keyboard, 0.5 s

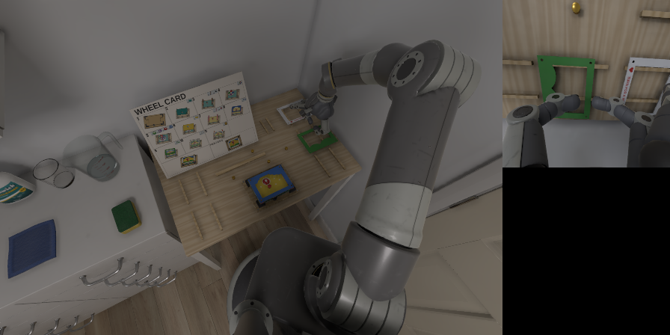R 267 805 628, -2 100 2, -45 -3 89, 17, tips 0 -21 158, 30 125 157, 0 19 160, -30 125 157. Base. Head 20 62. Camera 861, 0 88 47, 100 0 0

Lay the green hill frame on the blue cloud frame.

> d6 f21 w11
